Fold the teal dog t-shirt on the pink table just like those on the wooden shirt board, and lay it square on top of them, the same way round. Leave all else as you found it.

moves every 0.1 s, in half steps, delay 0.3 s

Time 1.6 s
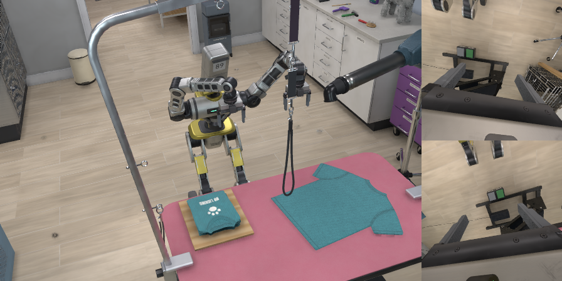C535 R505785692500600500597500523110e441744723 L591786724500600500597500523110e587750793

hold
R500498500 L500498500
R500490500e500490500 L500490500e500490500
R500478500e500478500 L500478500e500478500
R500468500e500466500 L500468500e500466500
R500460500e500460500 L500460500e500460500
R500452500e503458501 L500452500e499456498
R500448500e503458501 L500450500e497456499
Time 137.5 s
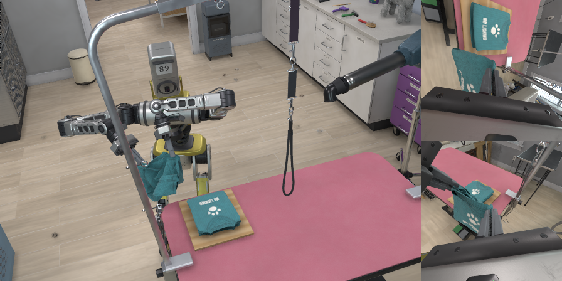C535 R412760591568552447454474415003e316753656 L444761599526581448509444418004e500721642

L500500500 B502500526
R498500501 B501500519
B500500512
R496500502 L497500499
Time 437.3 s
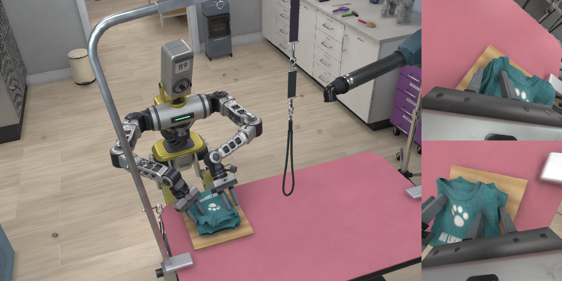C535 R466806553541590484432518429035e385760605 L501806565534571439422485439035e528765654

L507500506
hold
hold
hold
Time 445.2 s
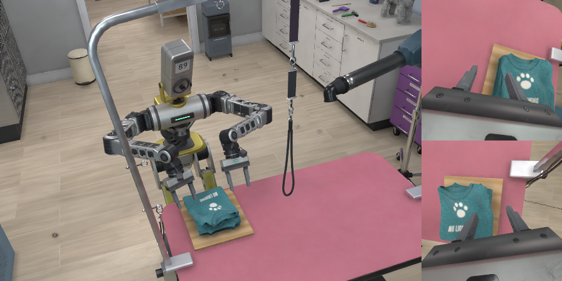C535 R455787557524592469417503444062e379745608 L509789577515583447405498470061e541756664

hold
hold
L499502498
hold
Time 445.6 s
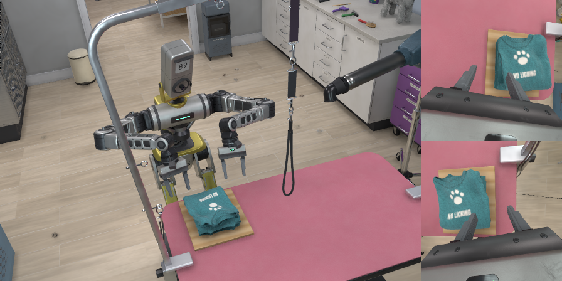C535 R447783568518592466412500453066e370742611 L504783588507588453401500486065e545752668

hold
R488500492500496500500 L456512491501494502490
R474500486500490500500 L412524485503488501479
R465500481500488500500e475502507 L396530484503486501500
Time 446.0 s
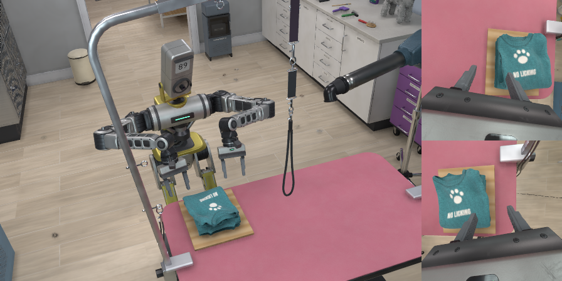C535 R447783568518593467412500453066e370742611 L504783588507588453401500487065e544752668

R468500482500488500500 L406530486503486501490
R471498485500488500500 L423530489503486501500
R468500484500488500500 L432530491502488499490
R468502482500488500500 L449530495500488500500
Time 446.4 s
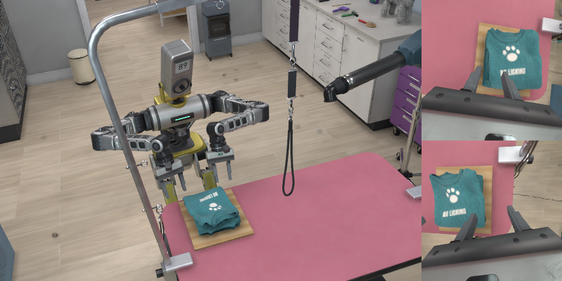C535 R443784566520593468414501448066e367742612 L489787585509589455402500480044e535752660

R472500482500490500500 L469530499501488502500
R484500490500494500500 L486532502501492502500
R494500496 L495536502
L498538505
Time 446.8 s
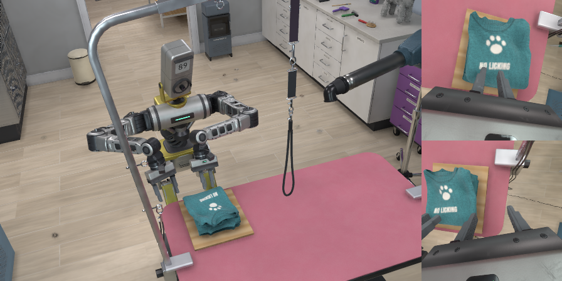C535 R436783562523593470419501441066e362744613 L475794584513590457404500470024e523753653

L500536504
L500530504
L500522504500500500520
L500510504
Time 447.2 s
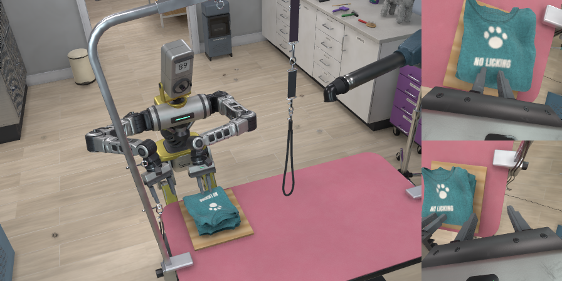C535 R434783561523593471421501439066e360745614 L473801584514590458406500467024e522757651

L501504506502500499529
L503502507
L506502508500500500520
L506502508
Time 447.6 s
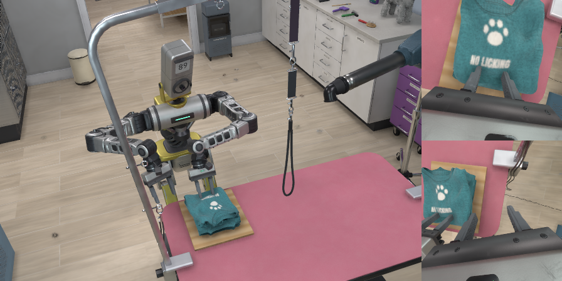C535 R434783561523593471421501439066e360745614 L473806585514590458406500467044e523759651

L506502508500500500521
L505502506
hold
L501502502
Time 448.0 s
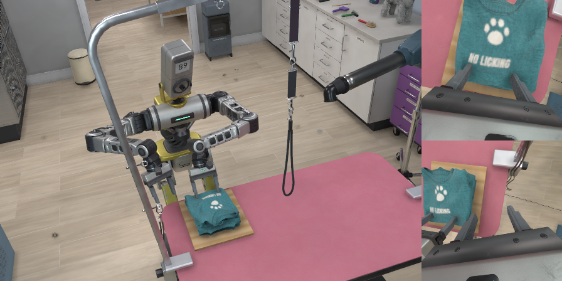C535 R434783561523593471421501439066e360745614 L474806587514590458406500467085e524759652

hold
hold
hold
hold
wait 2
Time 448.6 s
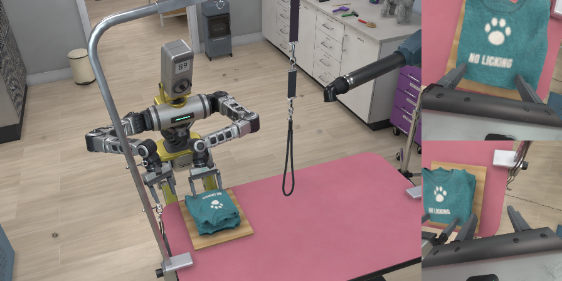C535 R434783561523593471421501439066e360745614 L474806588515590458406500467106e525759653

L504484498
L505468498
L506458495
L506458495
L506460495
L506462495
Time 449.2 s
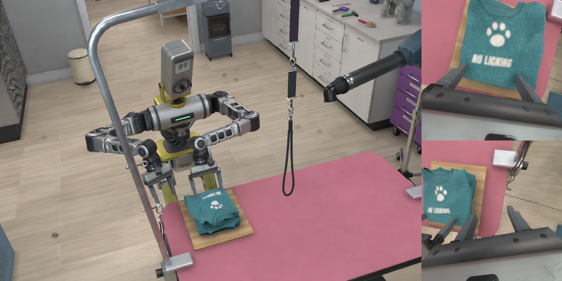C535 R434783561523593471421501439066e360745614 L475802588515590459406500467106e525757653

L504476498
hold
hold
hold
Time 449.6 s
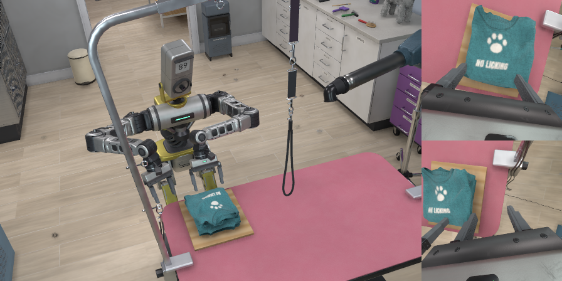C535 R434783561523593471421501439066e360745614 L477794586514590459406500467106e525753653

L507498466497500499500
L512496435495500498500
L512496426492500497500
L510496431492500497500
L511498438492500497500
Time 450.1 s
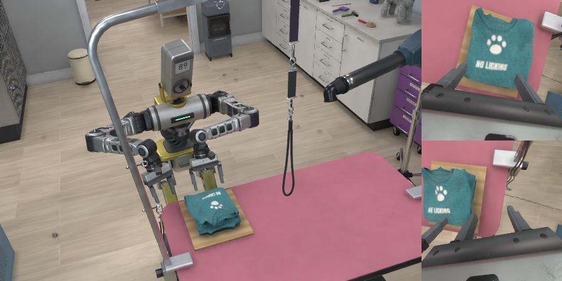C535 R434783561523593471421500439066e360745614 L477793584515590458406500467106e524753653

L511500442492500497500
L509498448492500497500
L507498453492500497500
L505500463493500499500
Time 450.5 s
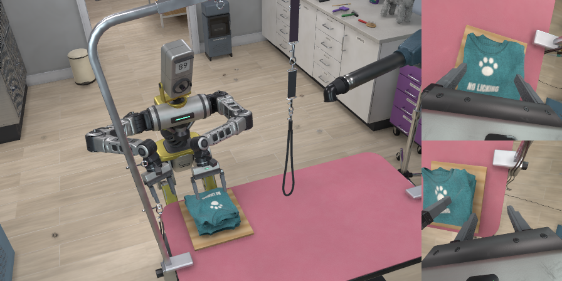C535 R434783561523593471421500439066e360745614 L480793569517587454406500467106e516754650

L506502469493500499500
L506508475495500498500
L503518479
L501528482
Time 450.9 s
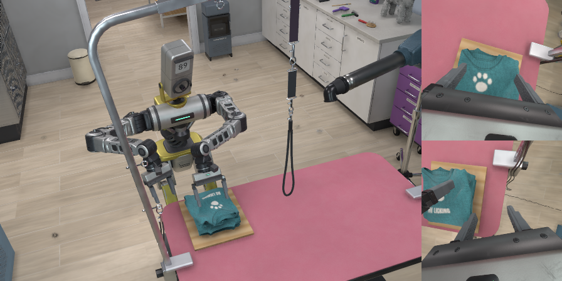C535 R434783561523593471421500439066e360745614 L481793559518584449406500467106e510755647

L502536486
L501538488
L502532490
L502524490
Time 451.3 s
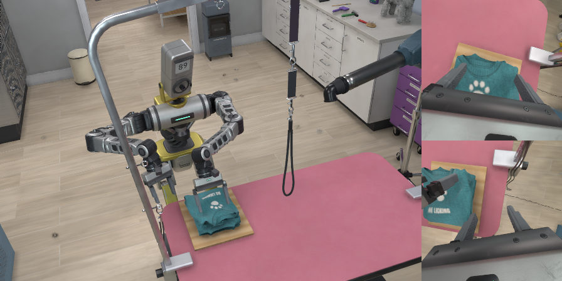C535 R434783561523593471421500439066e360745614 L482796555519583448406500467106e506757646

L501518493
L501514493
L502512495
L502510495
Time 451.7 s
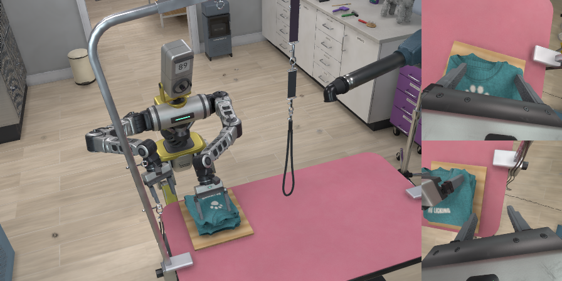C535 R434783561523593471421500439066e360745614 L482803552519583448406500467106e504761646

L501508497
L499504498
hold
L501500497
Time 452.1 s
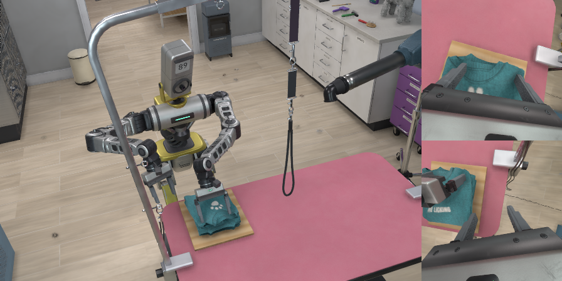C535 R434783561523593471421500439066e360745614 L483806551519583447406500467106e503762645

hold
L499494498
L500484500
L500472500
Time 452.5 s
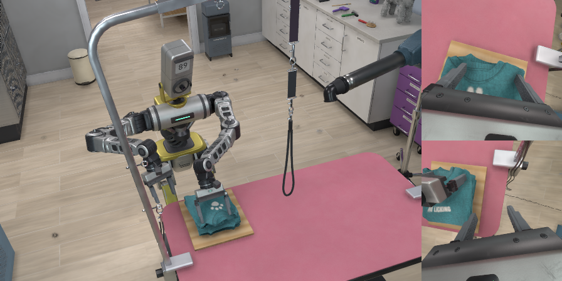C535 R434783561523593471421501439066e360745614 L483806551519583447406500467106e503763645

L500464500
L500462500
L501462502
L501466506503500503500
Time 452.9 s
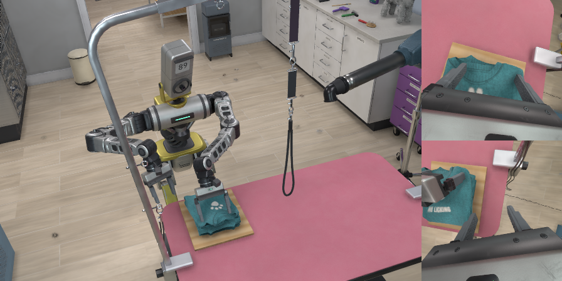C535 R434783561523593471421501439066e360745614 L483803551519583447406500467106e502761645

L501468513506500504500
L501470526508500503500
L501470537510500502500
L502470548510500502500
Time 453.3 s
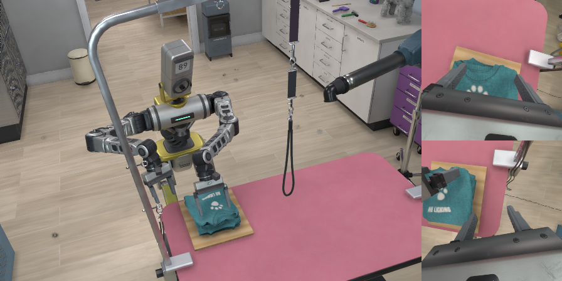C535 R434783561523593471421501439066e360745614 L483795551518584448406500467106e501757646

L502472556508500503500
L504472562508500503500
L504476562511500504500
L501486541
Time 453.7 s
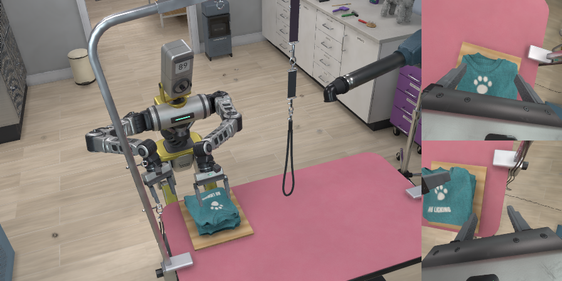C535 R434783561523593471421501439066e360745614 L483789558516587454406500467106e507753647

L500496515
hold
L500500500
hold
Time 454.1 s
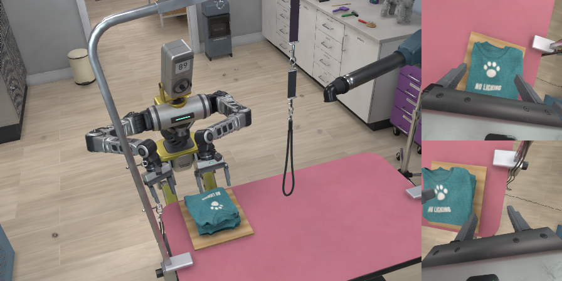C535 R434783561523593471421501439066e360745614 L484783570515590458406500467106e516749651

L498502501500500500494
L486516502
L473530504500500500494
L467536504
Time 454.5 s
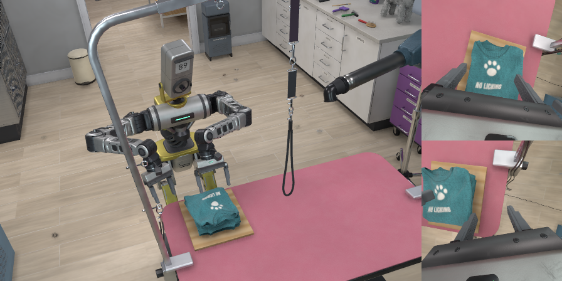C535 R434783561523593471421501439066e360745614 L484783570514590459406500467106e516749651

L469534503500500500493
L471534504
L477532504500500500494
L484528503
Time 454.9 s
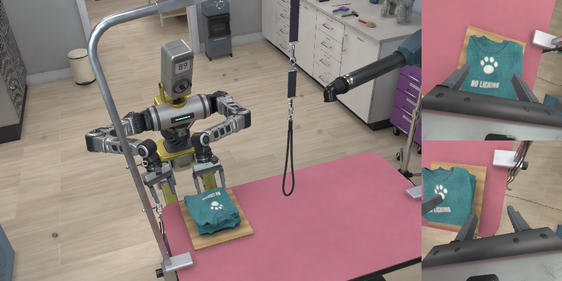C535 R434783561523593471421501439066e360745614 L479788571514590459406500467094e515752650

L487528501
L492528502
L496528502
L498526501
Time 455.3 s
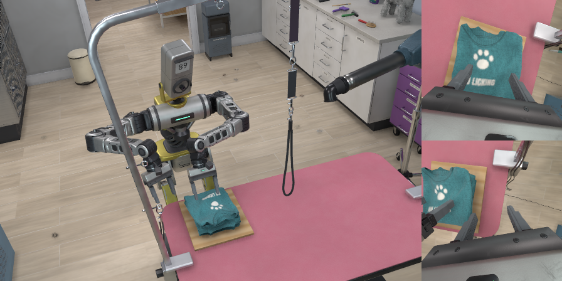C535 R434783561523593471421501439066e360745614 L474795572515590459406500467081e513755648

L498526501
L498524501
L498522501
L500516500
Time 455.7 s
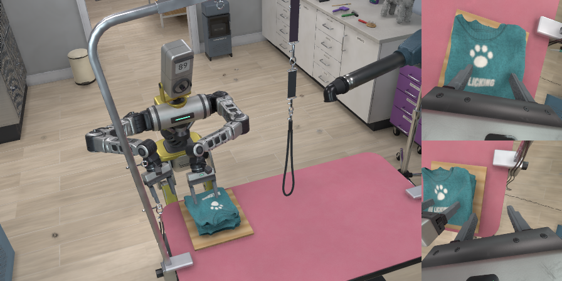C535 R434783561523593471421500439066e360745614 L473801572514590459406500467081e513758648

L500512500
hold
hold
hold
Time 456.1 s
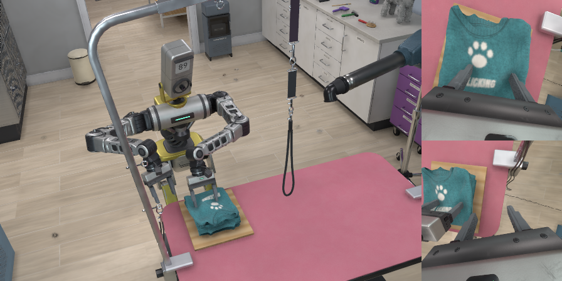C535 R434783561523593471421501439066e360745614 L473806572514590459406500467081e514760648

hold
L500496500
L500488500
L500476500
L500466500
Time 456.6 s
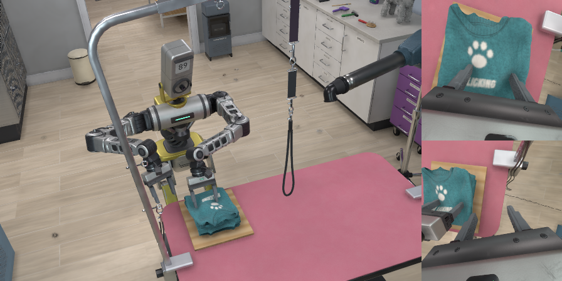C535 R434783561523593471421501439066e360745614 L473806572514590459406500467081e514760648

L500456500
L500454500
L500470500
hold
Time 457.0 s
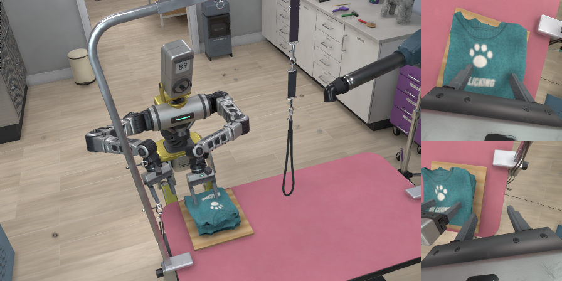C535 R434783561523593471421501439066e360745614 L473801572514590459406500467081e513758648

L500500500
hold
R501498502500500500504 L501498502500500500506
R500490504 L507482510
R498482510500500500505 L512464521500500500506
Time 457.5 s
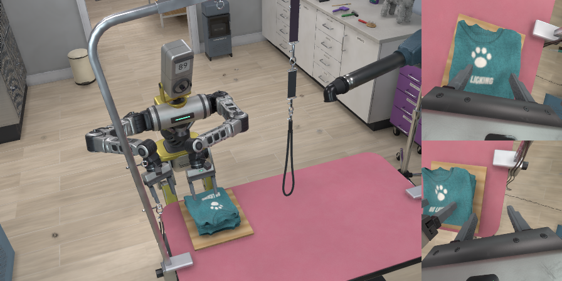C535 R434783561523593471421501439066e360745614 L473795572514590459406500467081e513755648

R497476512 L515456528
R498474514498500501505 L516458530500500500506
R498476514 L520462530
R499478516500500500504 L521464532
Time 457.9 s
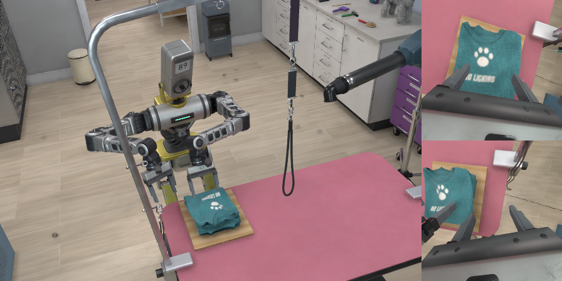C535 R434782562523593471421501439075e360744614 L474792574514590459406500467093e515753649

R500478520 L525466535500502500500
R499478522499502498504 L526468537497504499503
R501480526497504499500 L529470540497504499500
R502480528497504499505 L529470540497504499500
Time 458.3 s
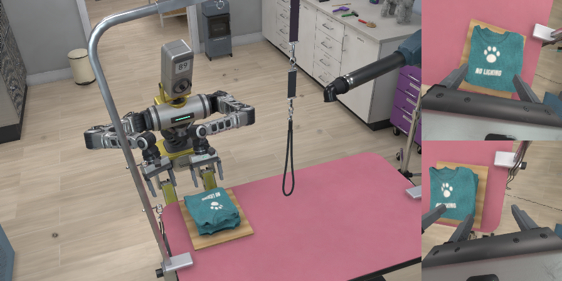C535 R434776565523593470421500439084e359742615 L478783581514590458406500467099e521749653

R505478531499504498500 L533470542499504498500
R507478534499504498504 L536472545499504498503
R508480538 L537472547498504501500
R508482541497502499505 L539474548498504501500
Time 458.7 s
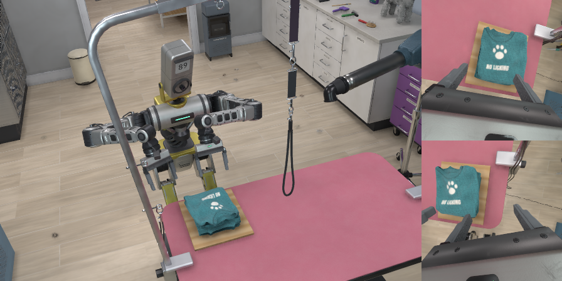C535 R434772570523592468420500440093e358740617 L484776589514589456405500470102e530746658

R508480542497504499500 L542476549497504499500
R509480544499504498504 L546476552497504499503
R513480547499502498500e501478511 L547478555499504498500
R513482549497502499504 L550480556499504498500
